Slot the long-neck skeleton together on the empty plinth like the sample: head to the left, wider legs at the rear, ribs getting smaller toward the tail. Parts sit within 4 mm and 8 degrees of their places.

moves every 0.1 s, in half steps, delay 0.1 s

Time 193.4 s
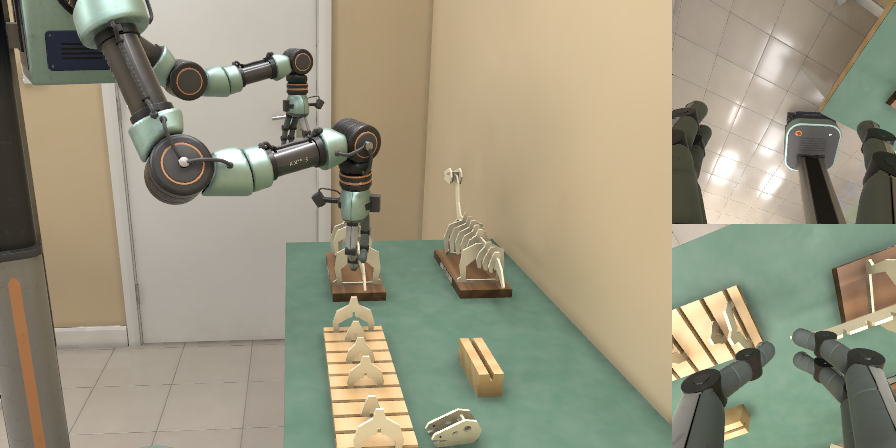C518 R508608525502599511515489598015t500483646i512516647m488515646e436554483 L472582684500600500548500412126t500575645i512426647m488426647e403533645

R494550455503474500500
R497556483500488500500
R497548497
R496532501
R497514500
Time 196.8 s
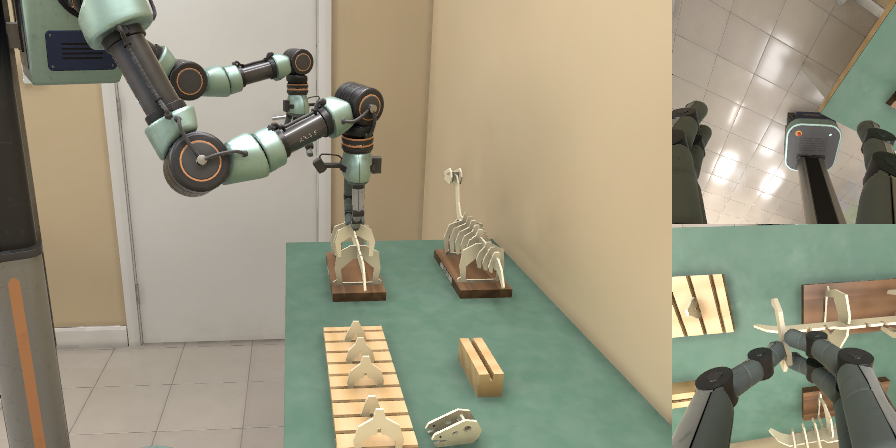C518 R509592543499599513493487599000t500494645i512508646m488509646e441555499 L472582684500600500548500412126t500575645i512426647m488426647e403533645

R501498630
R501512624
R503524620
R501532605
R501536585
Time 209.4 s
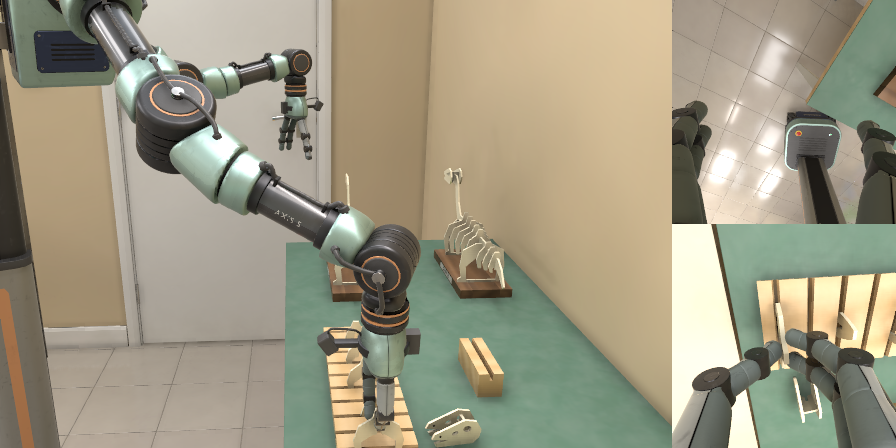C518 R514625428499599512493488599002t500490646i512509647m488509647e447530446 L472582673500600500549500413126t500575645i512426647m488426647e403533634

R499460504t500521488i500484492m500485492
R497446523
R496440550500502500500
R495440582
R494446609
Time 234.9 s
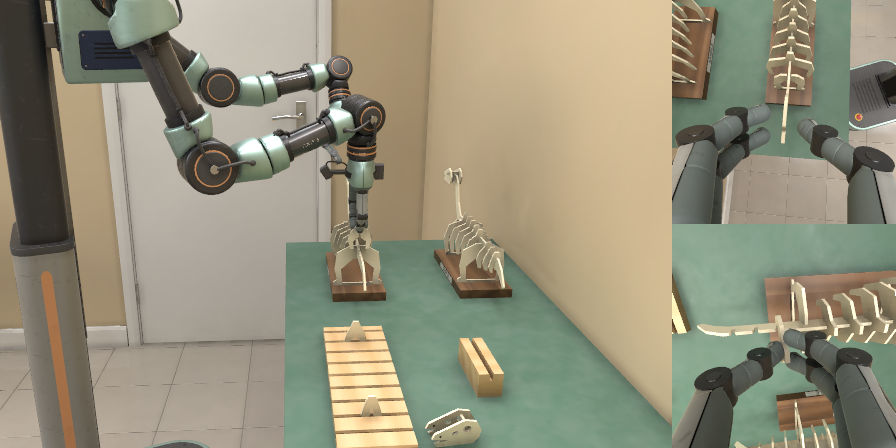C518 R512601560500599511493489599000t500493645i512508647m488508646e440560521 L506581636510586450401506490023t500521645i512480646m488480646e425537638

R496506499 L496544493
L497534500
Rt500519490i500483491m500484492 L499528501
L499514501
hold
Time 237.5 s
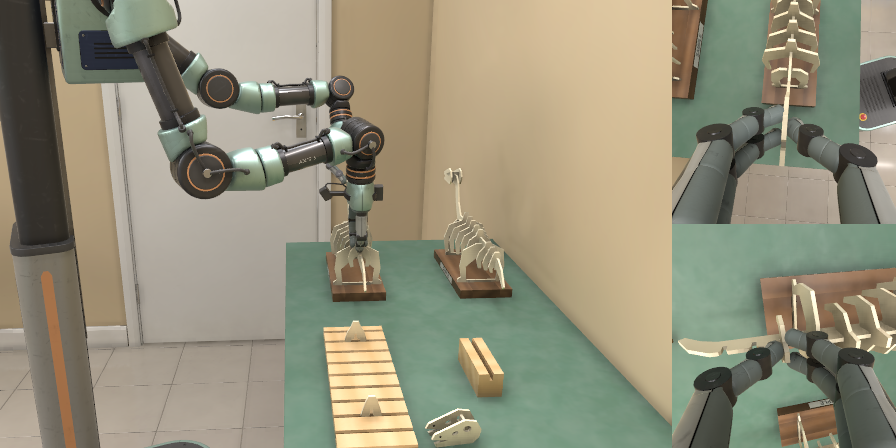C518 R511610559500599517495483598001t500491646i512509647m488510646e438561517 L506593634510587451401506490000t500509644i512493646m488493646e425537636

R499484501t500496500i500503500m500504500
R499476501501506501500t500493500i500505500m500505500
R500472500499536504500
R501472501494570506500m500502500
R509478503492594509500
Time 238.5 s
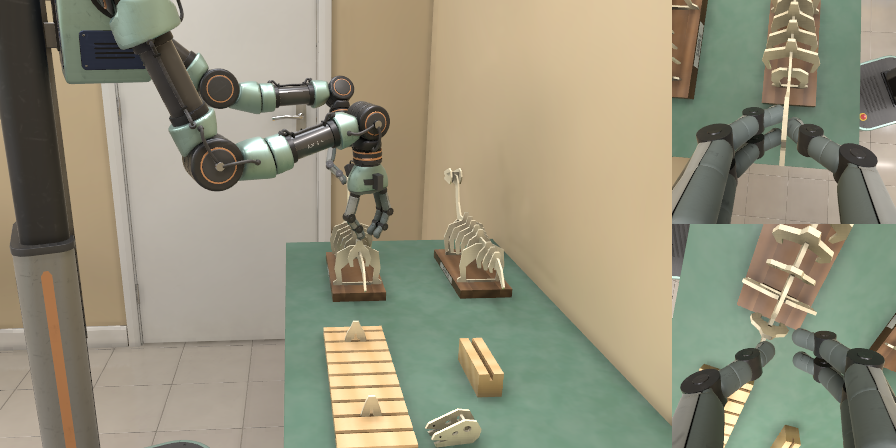C518 R516604560502600504590496543015t500483646i512515647m488515646e442559524 L506593634510587451401506490000t500509644i512493646m488493646e425537636

R499504499494562506500
R497510500
R497512500
R497512500
R496512499
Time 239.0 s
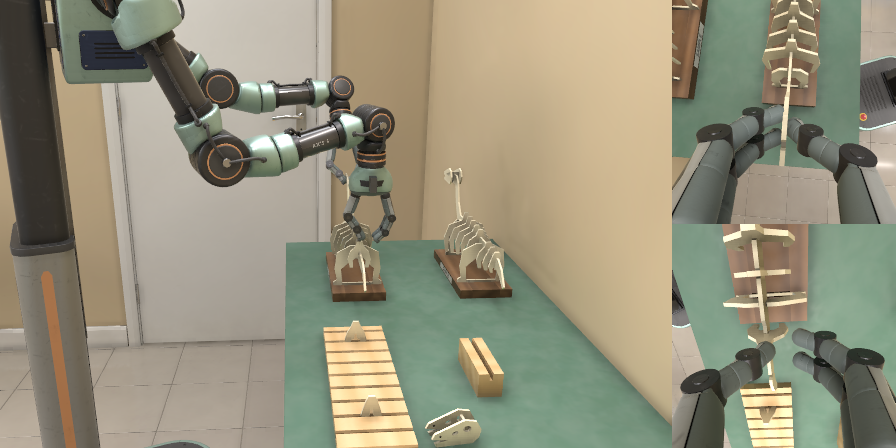C518 R516606560499600500600501507014t500484645i512515647m488515646e445557527 L506593634510587451401506490000t500509644i512493646m488493646e425538636

R496512499
hold
R499502499
hold
Rt500498501
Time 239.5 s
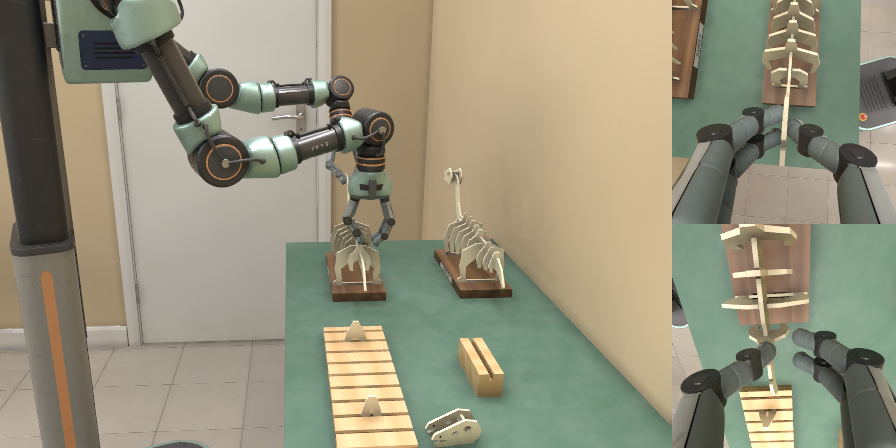C518 R516607560499600500600501507014t500484645i512515647m488515646e444558527 L506593634510587451401506490000t500509644i512493646m488493646e425537636

R499500499
R497484497
R497468492500496497500t500498501
R494468469501476496500 L497496500500502500500
R487480442501452496500t500501500
R484494422501438496500
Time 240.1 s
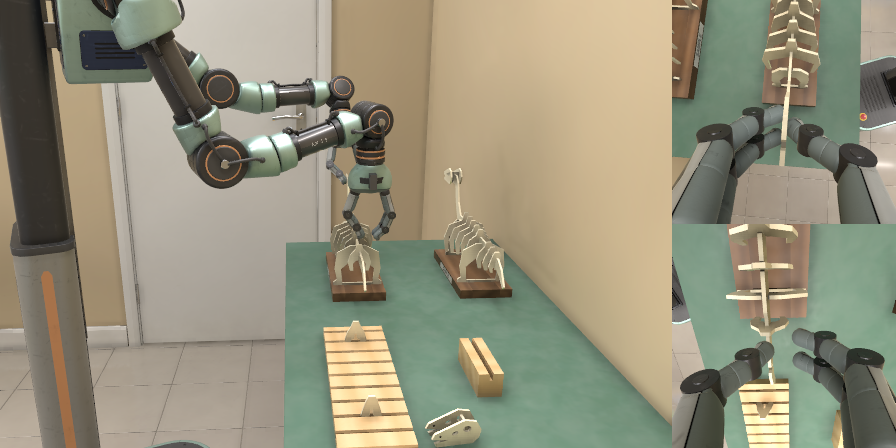C518 R516603557501600501599499514016t500483646i512515647m488515646e444558525 L506593634510587451401506491000t500509644i512493646m488493646e425537637

R484506414501432496500
R484514411503430494500
R484518411503428494500 L499498499
R484524411504428496500
R485530412504430499500
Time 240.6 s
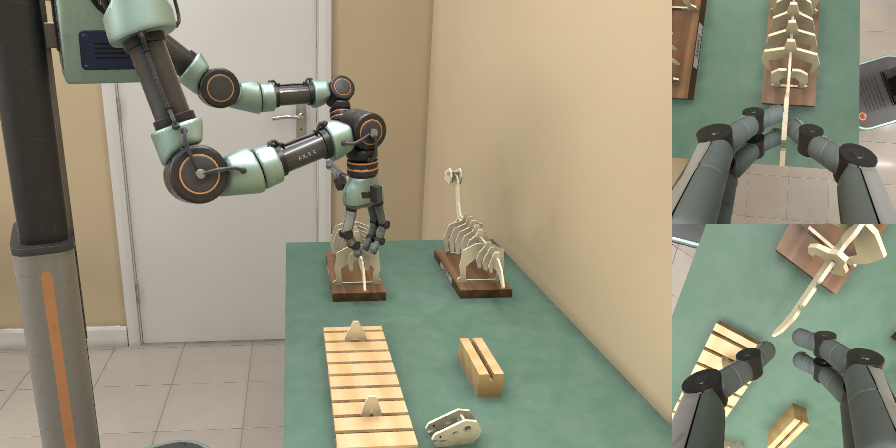C518 R512605535504600504572494570015t500484646i512515647m488515646e439560499 L506593634510587451401506491000t500509644i512493646m488493646e425537637

R485536412504430499500
R485540412506428497500
R485546415506432497500
R487552422504438499500
R488556446504456499500
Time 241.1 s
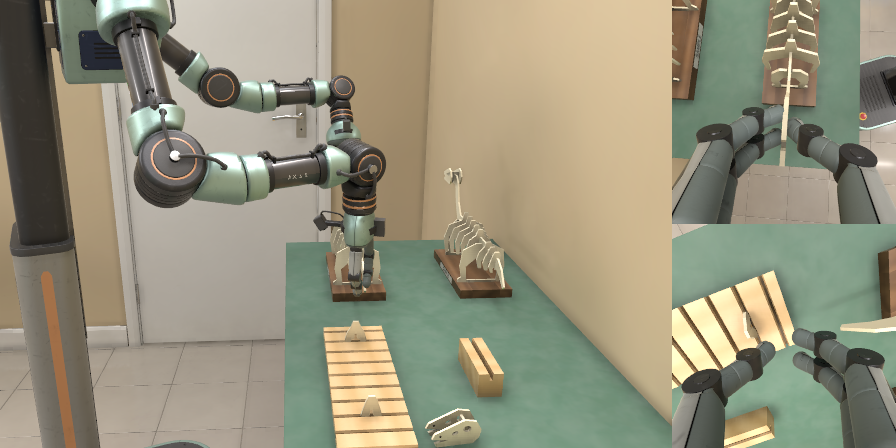C518 R509615512501599511516489598015t500484646i512515647m488515646e436551473 L506593634510587451401506491000t500509644i512493646m488493646e425537637

R493556473501476499500
R496546493
R497534500
R499516501
hold
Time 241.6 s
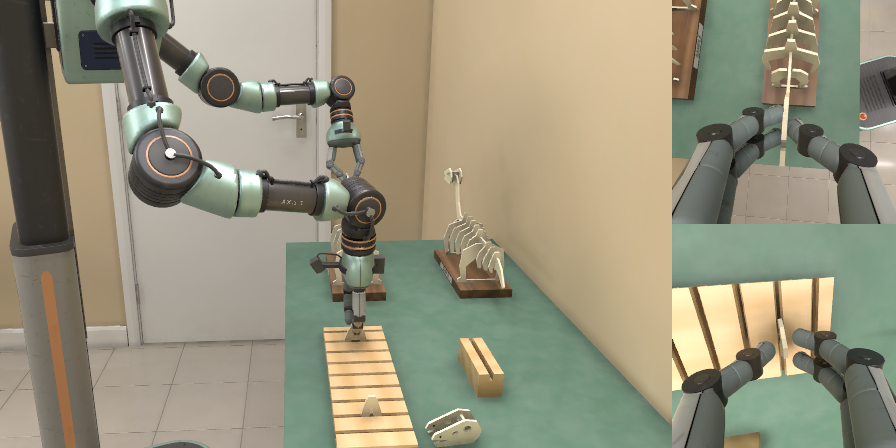C518 R508629504499599512494487599015t500484646i512515647m488515646e435551473 L506593634510587451401506491000t500509644i512493646m488493646e425537637

R497496500500500500500
R497496500
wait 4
R499498501
hold
hold
hold
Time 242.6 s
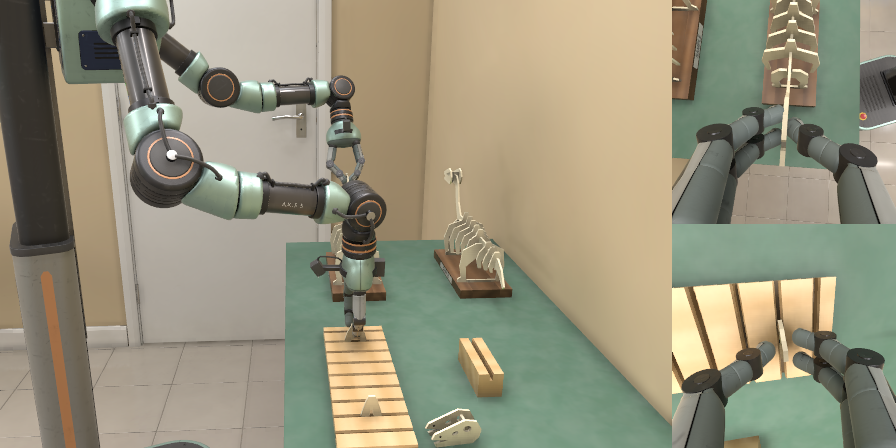C518 R508630504499599513494487599015t500484646i512515647m488515646e435551473 L506593634510587451401506491000t500509644i512493646m488493646e425537637

Rt500506500i500495500m500496500
R499496501499498499500
Rt500506500i500494500m500496500
Rt500506500i500494500m500495500
Rt500506500i500494500m500495500
Rt500501499i500499499m500495500
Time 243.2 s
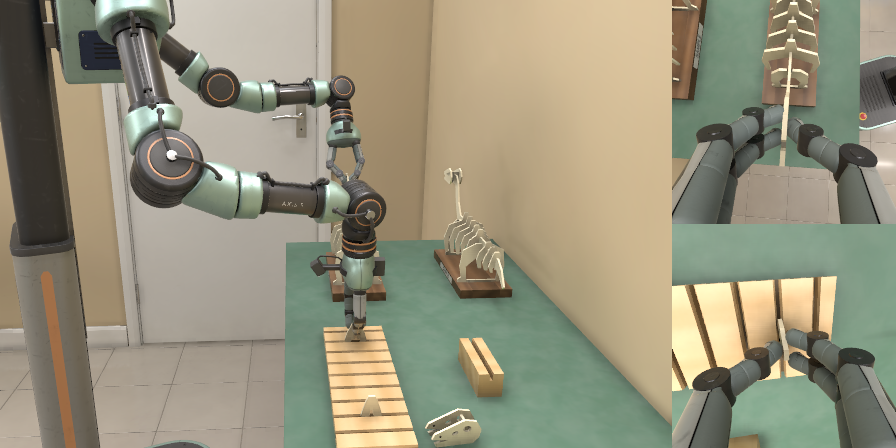C518 R508630504499599512493488599002t500491646i512509647m488510647e435551474 L506593634510587451401506491000t500509644i512493646m488493646e425537637

Rt500502499i500497499m500499500
R497496500t500510495i500491496m500495497
R497480500t500518491i500486494m500489495
R496460504t500523487i500482491m500485492
R499440524t500522488
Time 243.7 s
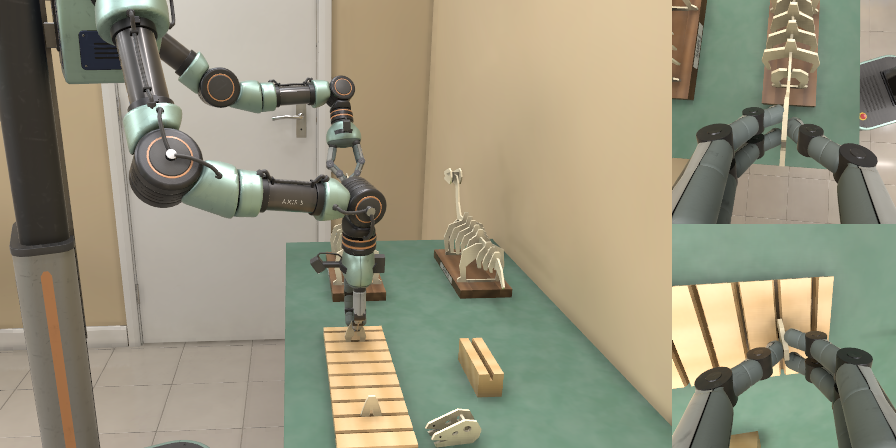C518 R508627504499599512493488599000t500493645i512508647m488508646e435551473 L506593634509587451401506491000t500509644i512493646m488493646e425537637

R502428547t500519490i500485493m500487494
R506422573t500515493i500488495m500489495
R507420596
R508420609
R507426610
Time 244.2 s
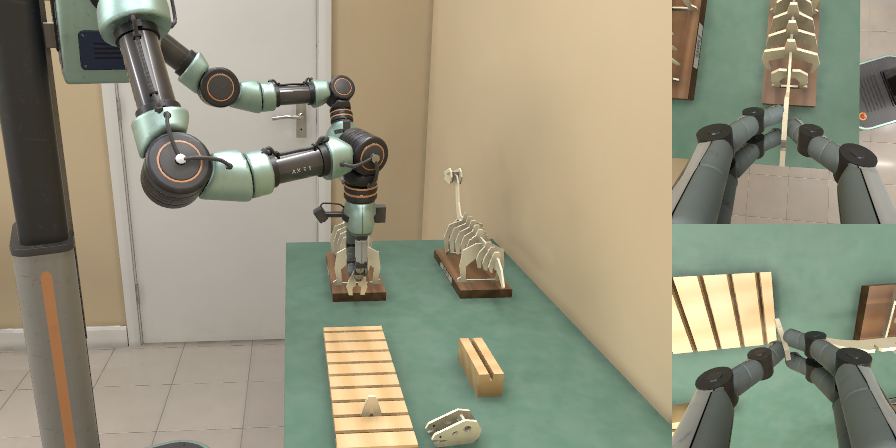C518 R510608522500599512493488599000t500493645i512508647m488508646e438553478 L506593634510587451401506491000t500509644i512493646m488493646e425537637

R507444613501500499500
R508462614
R507492596
R503514571500498500500
R502530538
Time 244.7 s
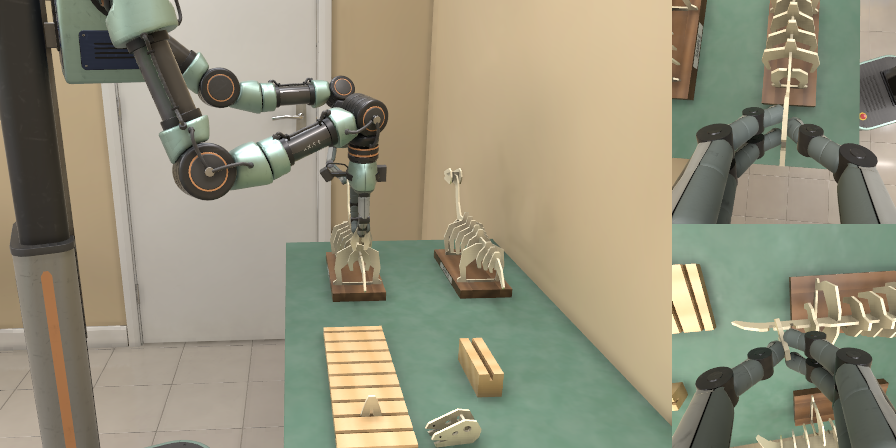C518 R512599550500599512493488599000t500493645i512508647m488508646e442560508 L506593634509587451401506491000t500509644i512493646m488493646e425537637

R499534510
R497524500
hold
hold
hold
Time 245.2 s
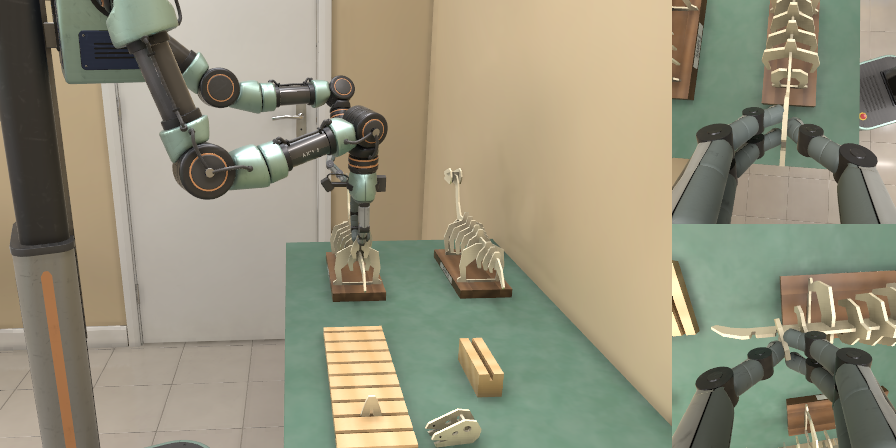C518 R512604553500599513492488599000t500493645i512508647m488508646e440560514 L506593634510587451401506491000t500509644i512493646m488493646e425537637

R497500497503506500500
R497504494507512501500
R499506493509516503500
R500506494509514503500
R497512497
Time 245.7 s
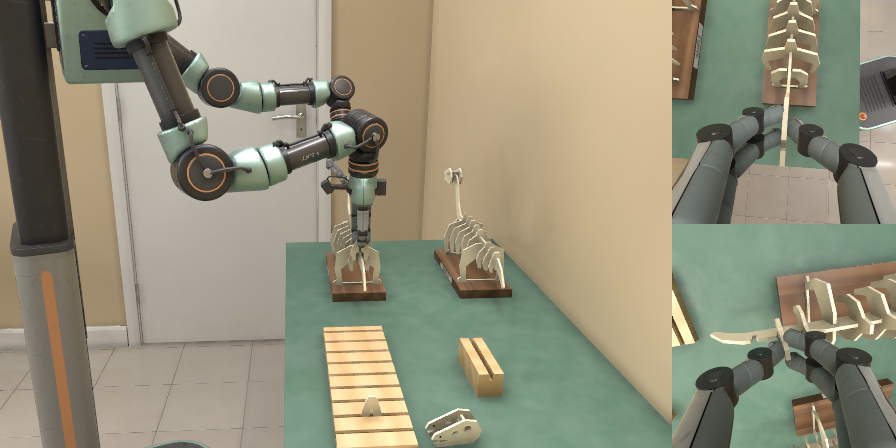C518 R512606552500599517501483599000t500493645i512508647m488508646e440560511 L506593634510587451401506491000t500509644i512493646m488493646e425537637

R497520500
R499520501
R497516500
hold
R497502500
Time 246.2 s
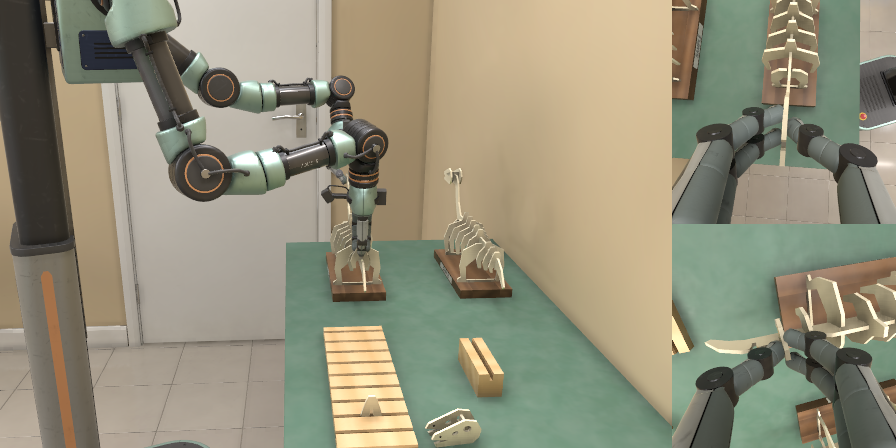C518 R512610552500598518503482598000t500493645i512508647m488508646e439561509 L506593634510587451401506491000t500509644i512493646m488493646e425537637

Ri500487494m500487494
hold
Rt500513494i500489496m500490496
Rt500504498i500496499m500496499
Rt500499500i500501500m500501500
Rt500498500i500502500m500502500
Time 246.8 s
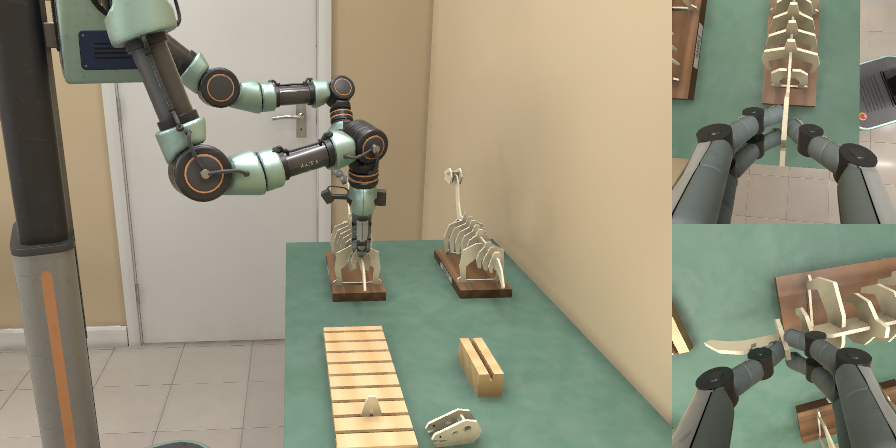C518 R512610552500598518503482598000t500493645i512508647m488509647e439561510 L506593634510587451401506491000t500509644i512493646m488493646e425537637

Rt500497500i500503500m500503500
Rt500495500i500504499m500504499
Rt500490500i500506499m500507500
Rt500489500i500505499m500505500
Rt500490501i500503500m500502500
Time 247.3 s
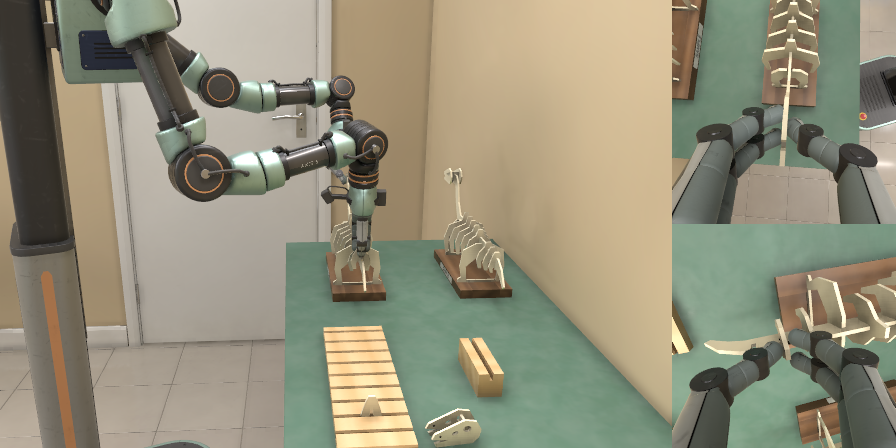C518 R512610552500598518503482598007t500489645i512513647m488514646e439561510 L506593634510587451401506491000t500509644i512493646m488493646e425537637

Rt500492501
Rt500494502m500499500
R499500499500502500500
R499498499
Rt500496502
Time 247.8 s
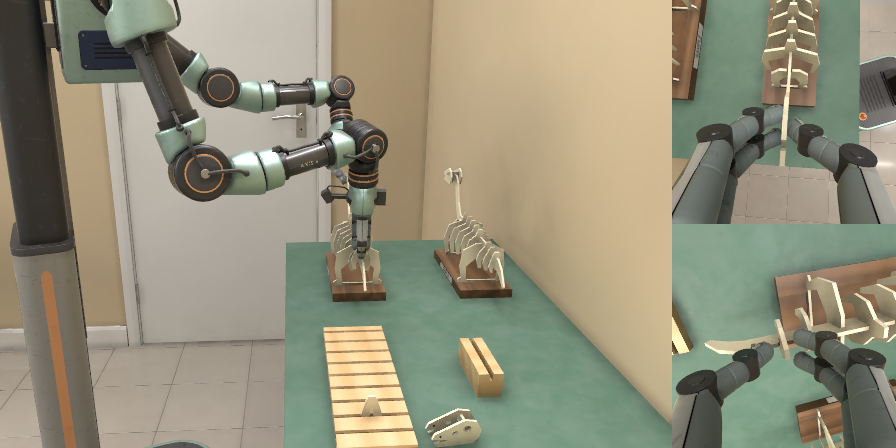C518 R512610552500598518503482598017t500482644i512516647m488516646e439561510 L506593634510587451401506491000t500509644i512493646m488494646e425537637

R499496499
R499488499t500497502
R499478499500506500500t500498501
R500472500497534503500t500503500
R501472501494566506500t500504499
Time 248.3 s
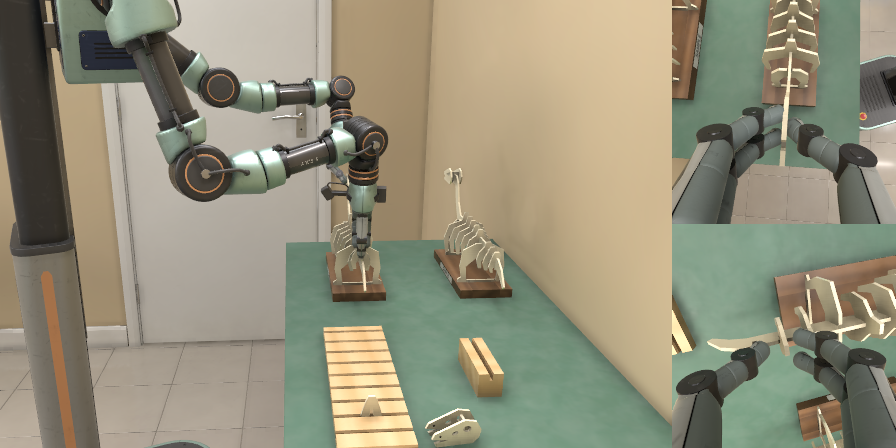C518 R512608552500598518505482598020t500479647i512516647m488516646e439561509 L506593634509587451401506491000t500509644i512493646m488493646e425537637

R507480504492588509500t500504499
R514486506490602510500
R517494506487608510500
R516498504487606510500
R510498501490602510500
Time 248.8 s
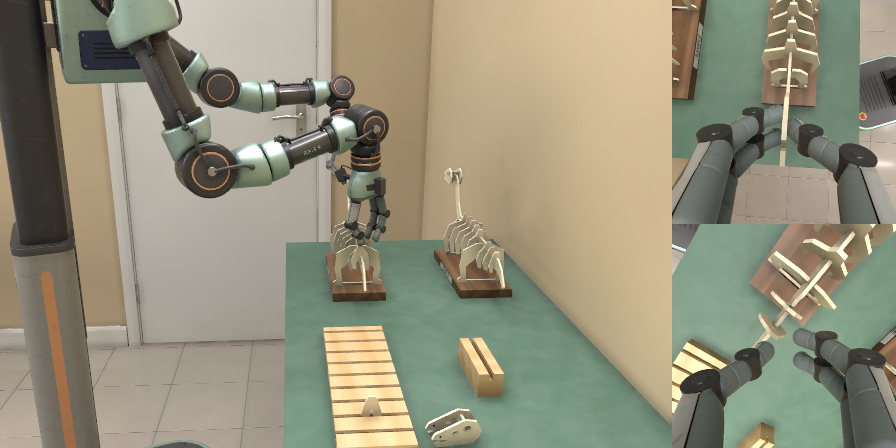C518 R515604553503600508576492565016t500483646i512516647m488516646e441560516 L506593634510587451401506491000t500509644i512493646m488494646e425537637

R504498501492594509500
R497504500494560506500
R497510500497522500500
R497512500
R497512500
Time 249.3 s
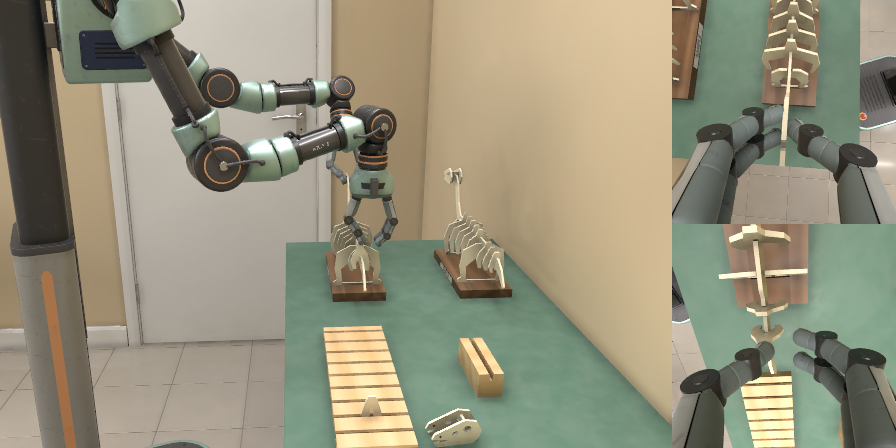C518 R517605553500600500600500506016t500483646i512516647m488516646e444558521 L506593634510587451401506491000t500509644i512493646m488493646e425537637

R497512497
R499512499
R499506499
hold
hold
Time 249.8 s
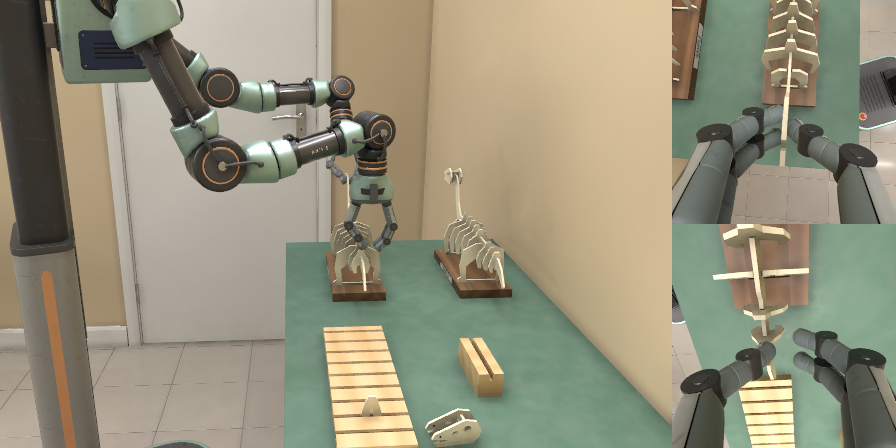C518 R517608553500600500600500507015t500484645i512516647m488516646e444559521 L506593634510587451401506491000t500509644i512493646m488494646e425537637

hold
R497486500
R497472494500498500500t500498501
R498468476501490499500
R495476448501478499500t500499500
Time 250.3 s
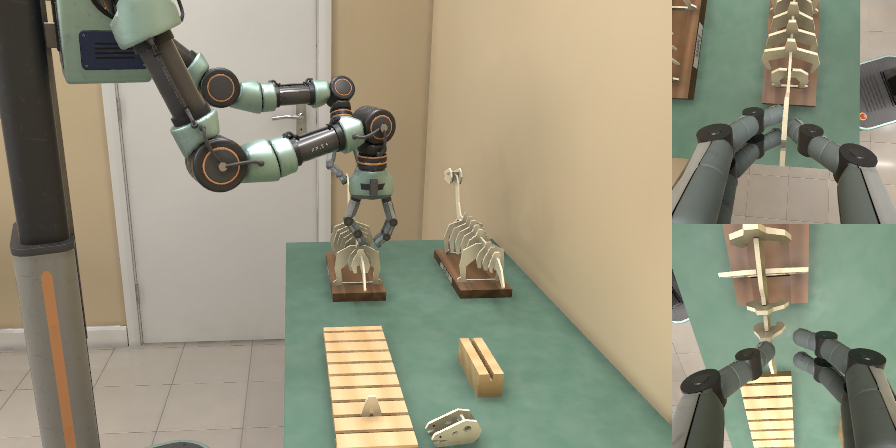C518 R517604552500600500600500508016t500483646i512516647m488516646e444559521 L506593634509587451401506491000t500509644i512493646m488494646e425537637

R492494417500464497500t500501500
R491508393501454496500t500501500 L497498497
R490518378501450496500
R492520377501450496500
R492522377503448497500
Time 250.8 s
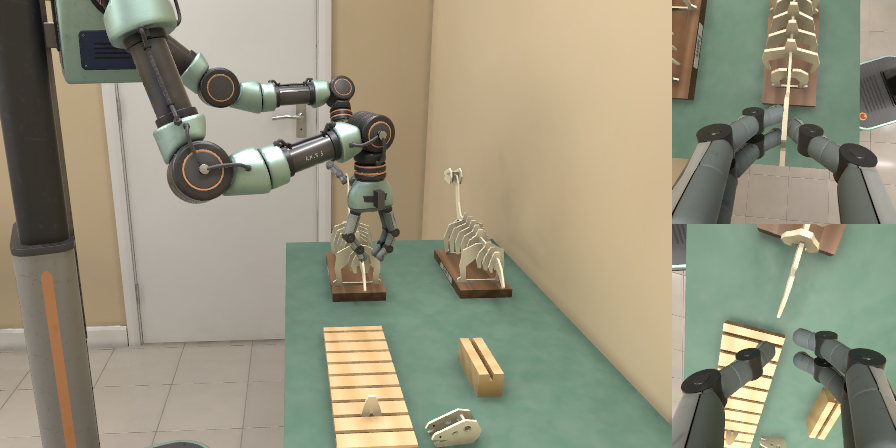C518 R515605527503600502590497544015t500484646i512516647m488516646e442558496 L506593634510587451401506491000t500509644i512493646m488493646e425537637

R490520378503446497500 L499498499
R490520378503448497500
R492520380503450497500
R492522380503448497500
R492522380503448497500
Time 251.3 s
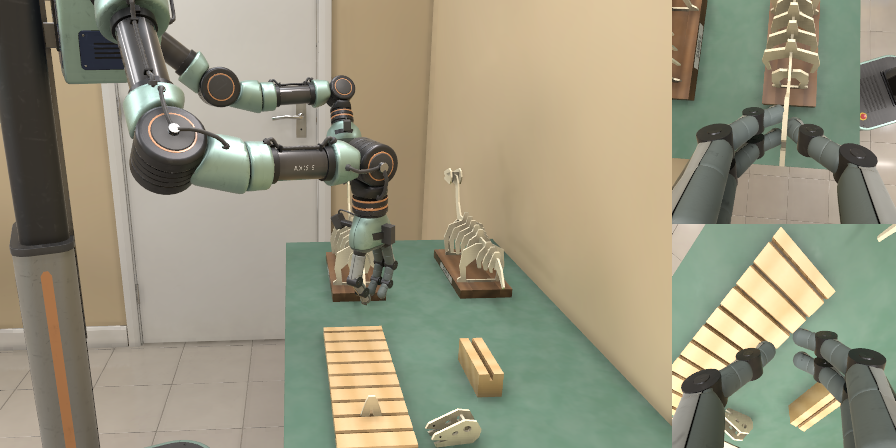C518 R514611494504600506559493580015t500484646i512516647m488516646e439542463 L507593634510587451401506491000t500509644i512493646m488493646e426537637

R490520378503448497500
R490520378504448499500
R490520378504448499500
R492520383504448499500
R492524402501456499500
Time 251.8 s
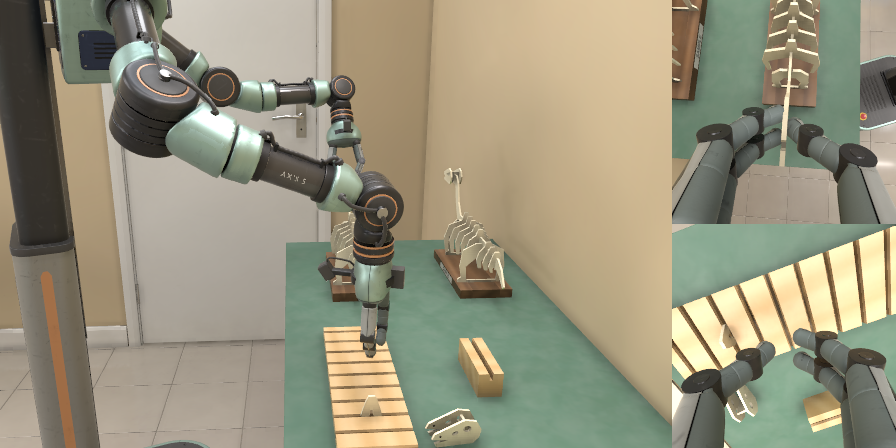C518 R513618462501599511516489598015t500484646i512516647m488516646e440526448 L507593634510587451401506491000t500509644i512493646m488493646e426537637

R494532424501466499500
R494540455501478499500
R496546482500488500500 Li500516492
R497540497
R497530503
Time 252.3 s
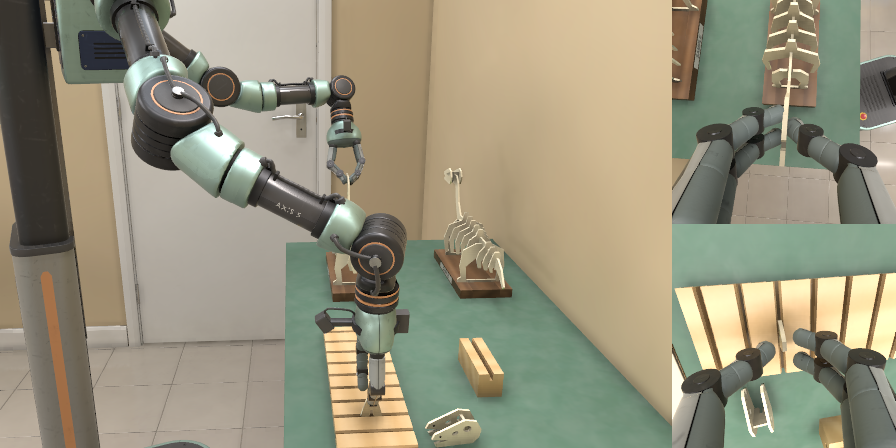C518 R512628447499599513493487599015t500484646i512516647m488516646e444531454 L507593634510587451401506491000t500509644i512493646m488494646e426537637

R497514500499500499500
hold
hold
hold
R499496504t500505500i500496500m500496500
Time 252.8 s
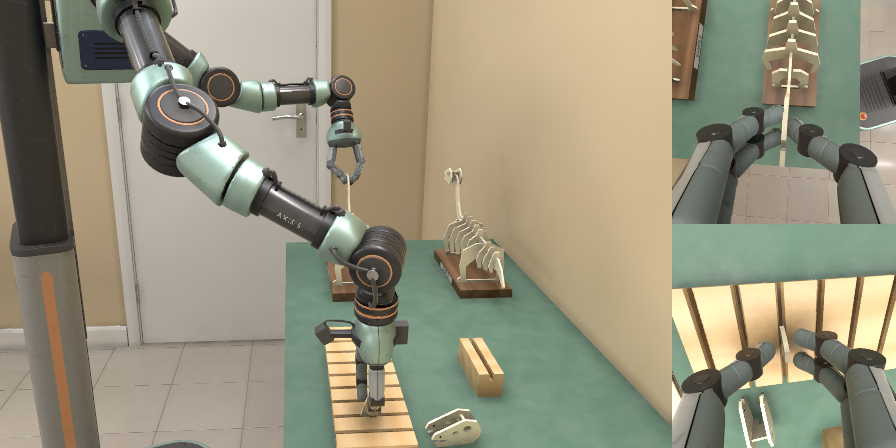C518 R512631447499599513493487599015t500484646i512516647m488516646e445534457 L507593634510587451401506491000t500509644i512493646m488493646e426537637

R500494506i500495500
Rt500505500i500495500m500495500
Rt500505500i500495500m500495500
Rt500505500i500495500m500495500
Rt500505500i500495500m500495500
